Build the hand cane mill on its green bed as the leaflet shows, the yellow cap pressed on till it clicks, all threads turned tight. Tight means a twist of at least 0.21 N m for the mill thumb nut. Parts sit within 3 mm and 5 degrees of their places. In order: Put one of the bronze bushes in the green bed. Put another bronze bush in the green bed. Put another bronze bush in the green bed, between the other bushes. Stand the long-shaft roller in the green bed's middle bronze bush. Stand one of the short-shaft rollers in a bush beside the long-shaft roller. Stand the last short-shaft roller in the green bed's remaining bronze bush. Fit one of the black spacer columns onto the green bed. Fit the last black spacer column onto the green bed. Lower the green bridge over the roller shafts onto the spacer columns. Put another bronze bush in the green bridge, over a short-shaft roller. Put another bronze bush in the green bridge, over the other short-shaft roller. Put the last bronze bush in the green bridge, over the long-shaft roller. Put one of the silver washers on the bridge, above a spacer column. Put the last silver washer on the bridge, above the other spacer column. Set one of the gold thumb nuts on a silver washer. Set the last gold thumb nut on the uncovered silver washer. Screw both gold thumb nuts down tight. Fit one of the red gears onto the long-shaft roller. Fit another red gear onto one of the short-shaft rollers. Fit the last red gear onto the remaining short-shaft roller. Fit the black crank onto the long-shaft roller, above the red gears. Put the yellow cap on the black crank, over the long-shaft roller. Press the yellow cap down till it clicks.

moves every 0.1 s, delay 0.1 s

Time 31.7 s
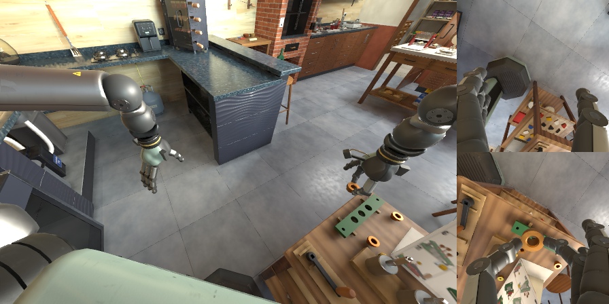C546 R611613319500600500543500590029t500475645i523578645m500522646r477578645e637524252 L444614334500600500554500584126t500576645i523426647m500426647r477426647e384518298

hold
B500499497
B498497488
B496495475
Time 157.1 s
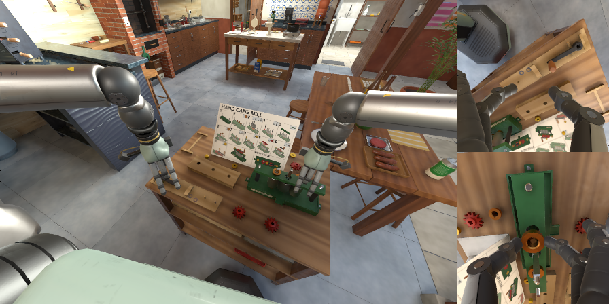C546 R579626338499600500458499409029t500476644i523578645m500522646r477585643e618526280 L444610334500600501454499589046t500532645i523402633m500469647r477401632e382522298

R500512499
R500509499
hold
hold
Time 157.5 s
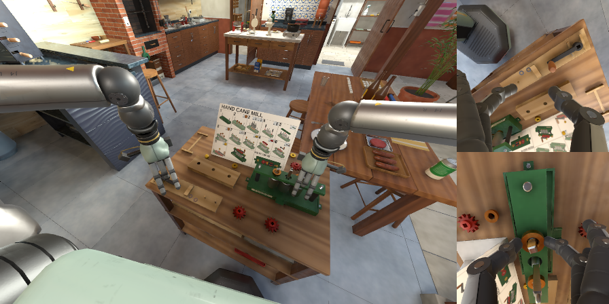C546 R579631338499600500458499409029t500476645i523578645m500522646r477585643e618528281 L444610334500600501454499589046t500532645i523402633m500469647r477401632e383522298

hold
Rt500508498m500488497r500502499
Rt500501500m500499500r500501500
Rt500499500m500501500
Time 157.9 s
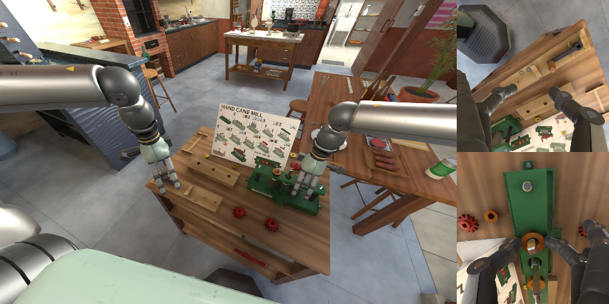C546 R579631338499600500458500409029t500476645i523578645m500523646r477584643e618528281 L444610334500600501454499589046t500532645i523402633m500469647r477401632e383522298

hold
Rt500499499m500500499r500499500
Rt500499500i500502499m500501500r500501500
Rt500495500i500506497m500505500r500503498
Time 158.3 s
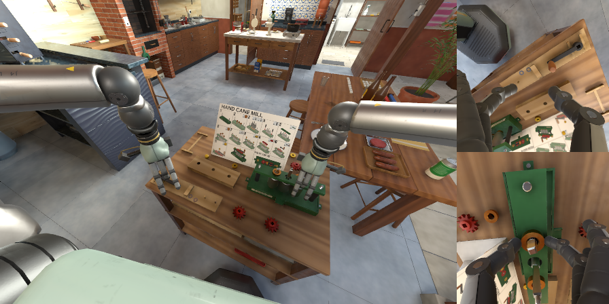C546 R579631338499600500458500409034t500473645i523578645m500525646r477584643e618528281 L444610334500600501454499589046t500532645i523402633m500469647r477401632e383522298

Rt500493500i500513493m500506500r500511493
Rt500494500i500514492r500511492
Rt500497500i500513492r500512491
Ri500511492r500508493
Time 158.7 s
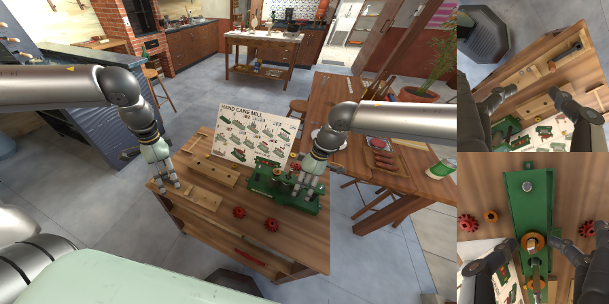C546 R579631338499600500458500409045t500468645i523593637m500530646r477594636e618528281 L444610334500600501454499589046t500532645i523402633m500469647r477401632e383522298

Ri500509493
Ri500506495r500504497
Rr500504496
hold
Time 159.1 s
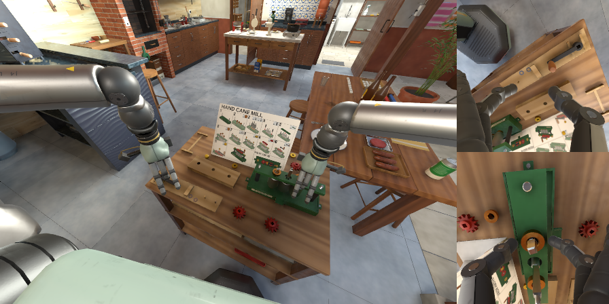C546 R579631338499600500458500409045t500468645i523601630m500531646r477599633e618528281 L444610334500600501454499589046t500532645i523402633m500469647r477401632e383522298

Ri500501499r500503497
hold
R502493499500499500500
R506481499500495500500e499487496
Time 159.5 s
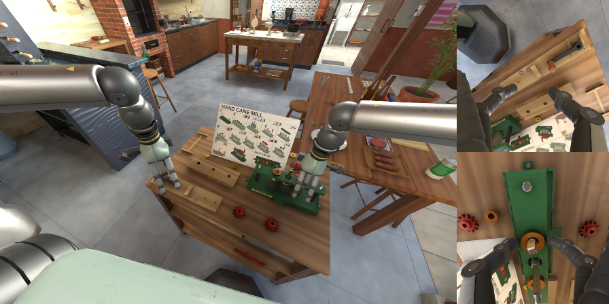C546 R579630338499600500459499409045t500468645i523602629m500531646r477602629e618528281 L444610334500600501454499589046t500532645i523402633m500469647r477401632e383522298

R513477500501484499500
R523484502501468499500
R528493509501457499500e502499497
R526497519501454499500e496502505
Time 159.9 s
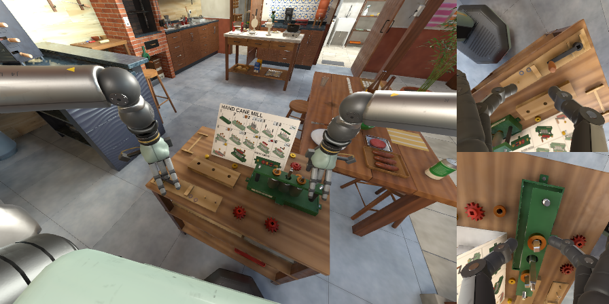C546 R588623340499600501500501400045t500468645i523602629m500531646r477602629e620523278 L444610335500600501454499589046t500532645i523402633m500469647r477401632e383522298

R519500526500453499500e489507514
R512501531500452499500e482507520
R506511531501456499500e480514523
R502525530501461499500e480526525
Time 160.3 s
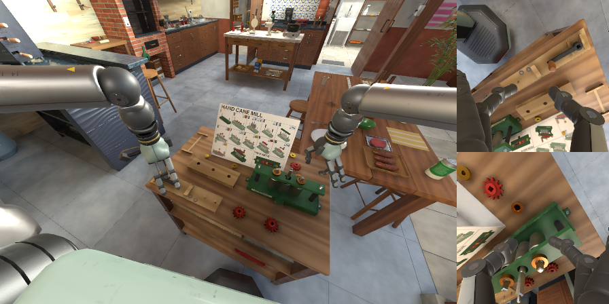C546 R594625353500600500564500423045t500468645i523602629m500531646r477602629e613527285 L444611334500600501454499589046t500532645i523402633m500469647r477401632e383522298

R500539523501469499500e482534524
R499546517501477500500e484535520
R500544510501484500500e488536515
R500535505501491500500
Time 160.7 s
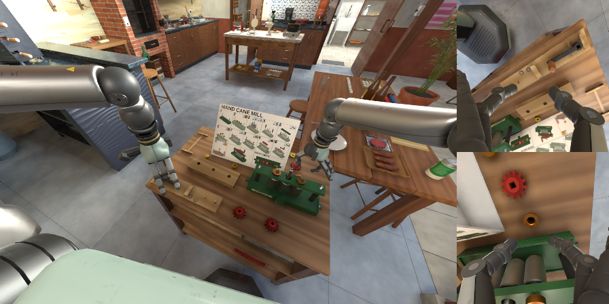C546 R593644361500600500588500452045t500468645i523602629m500531646r477602629e607541293 L444611334500600501454499589046t500532645i523402633m500469647r477401632e383522298

R500522501
R500508499
hold
hold
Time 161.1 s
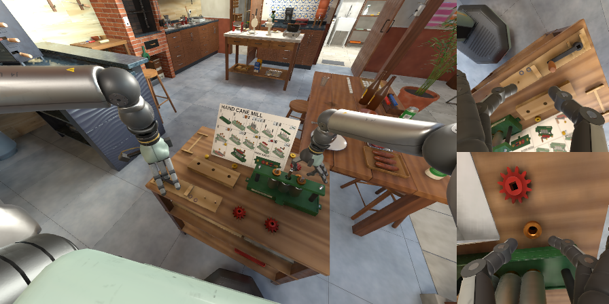C546 R594650362500600500589501454045t500468645i523602629m500531646r477602629e606545294 L444611334500600501454499589046t500532645i523402633m500469647r477401632e382522298

R500499499
R499507499500499500500
R499520498500499499500
R499525498
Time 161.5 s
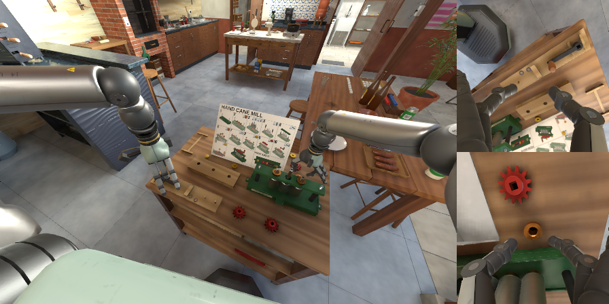C546 R593654362500600500589500455045t500468645i523602629m500531646r477602629e605548295 L444611334500600501454499589046t500532645i523402633m500469647r477401632e383522298

R500521499
R500515498
hold
hold
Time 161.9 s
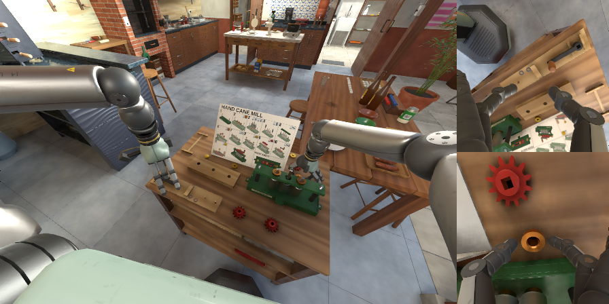C546 R593661362500600500589500455045t500468645i523602629m500531646r477602629e603552296 L444611334500600501454499589046t500532645i523402633m500469647r477401632e382522298

hold
Rt500503500m500497500
Rt500507500m500493500
Rt500510500m500490500
Rt500501500m500498500
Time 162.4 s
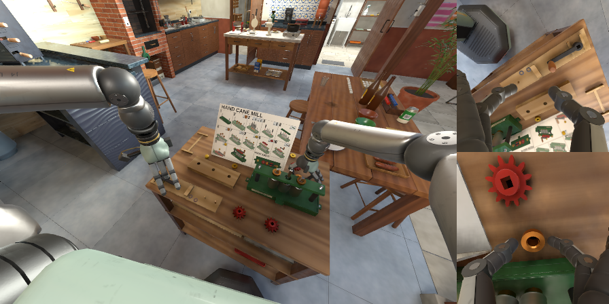C546 R593660362500600500589500455040t500470645i523602629m500528646r477602629e604552296 L444611334500600501454499589046t500532645i523402633m500469647r477401632e383522298

Rt500506499i500498502m500491498r500498502
Rt500511497i500495504m500483494r500495504
Rt500516495i500494505m500477491r500494505
Ri500494505m500479492r500494505
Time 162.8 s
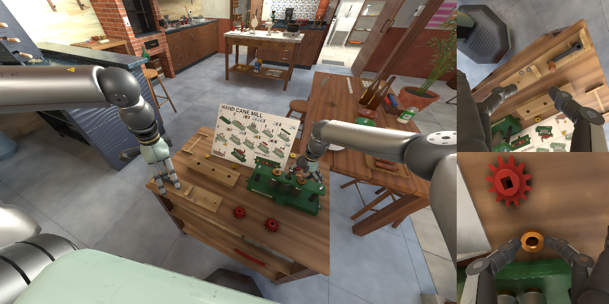C546 R593660362501600500589500455030t500474645i523601631m500522646r477600631e604552296 L444611334500600501454499589046t500532645i523402633m500469647r477401632e383522298

Rt500516495i500494505m500478492r500494505
Ri500493505r500493505
Ri500493504r500493504
Ri500493504m500477492r500493504
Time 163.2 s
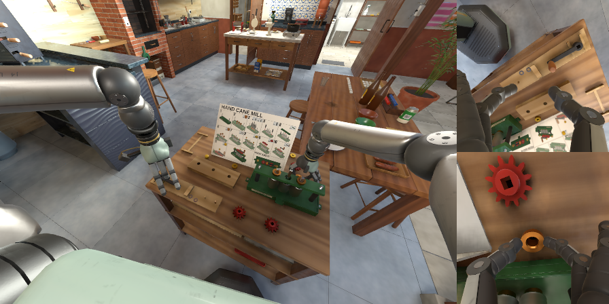C546 R593660362500600500589500455029t500476645i523592638m500522646r477592638e604552296 L444611334500600501454499589046t500532645i523402633m500469647r477401632e383522298

Ri500493504r500493504
R500492499i500493504r500493504
R500478499i500493504m500477491r500493504
R500464499500501500500i500493503r500494503
